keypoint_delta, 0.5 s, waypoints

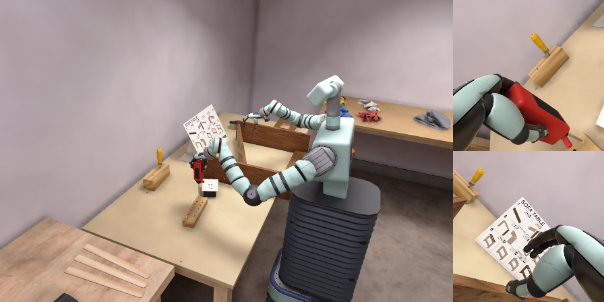R 165 775 1758, -24 97 11, -89 -26 38, 48, tips 13 9 104, 18 70 106, 3 70 105. L -106 848 1379, -8 99 6, 92 10 -38, 36, tips 13 -15 105, 18 -64 105, 3 -64 105. Base. Camera 1787, 2 47 88, 100 -4 0

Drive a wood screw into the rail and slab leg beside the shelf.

R500500500495499502503501498t500500500i500500500m500500500 L500493500487498506514501495t502471491i499511498m501513496 B500500500
